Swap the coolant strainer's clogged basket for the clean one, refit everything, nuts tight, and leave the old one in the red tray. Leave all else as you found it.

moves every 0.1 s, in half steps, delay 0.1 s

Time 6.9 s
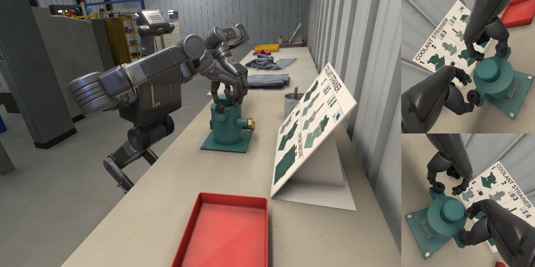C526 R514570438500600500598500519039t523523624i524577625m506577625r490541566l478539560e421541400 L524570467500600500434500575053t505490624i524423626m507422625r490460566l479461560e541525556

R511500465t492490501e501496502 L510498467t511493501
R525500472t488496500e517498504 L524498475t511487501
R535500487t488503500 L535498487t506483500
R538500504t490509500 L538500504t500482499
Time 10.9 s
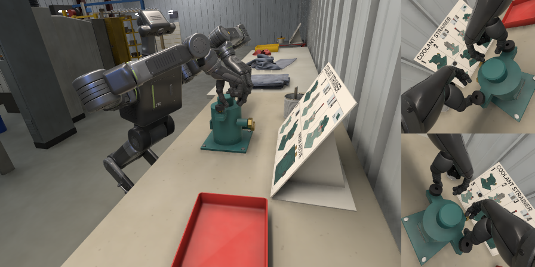C526 R517569440500600500598500520029t512533621i524577625m506577625r490541566l478539560e423539401 L527569469500600500434500575037t506474622i524423626m507422625r490460566l479461560e541525559

R462502470t504484503 L469498501t504510502
R457502463t499481503 L474498522t508504501
R470502472t495481502 L485498524t511500501
Rt494491501 Lt507498500
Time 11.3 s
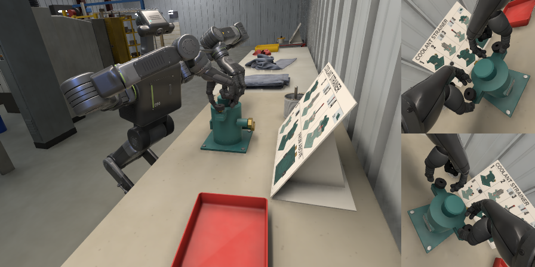C526 R509569434500600500598500519044t520518624i524577625m506577625r490541566l478539560e416541399 L521569470500600500434500575050t510487624i524423626m507422625r490460566l479461560e541524560

Rt496500500 Lt504497500
Rt497504500
hold
hold
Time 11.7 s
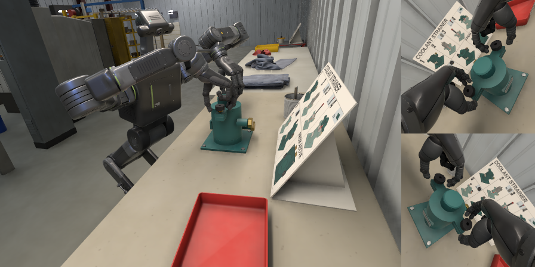C526 R509569433500600500598500519047t515515624i524577625m506577625r490541566l478539560e416541399 L521569470500600500434500575047t515485624i524423626m507422625r490460566l479461560e541524560

hold
L498496504
hold
hold
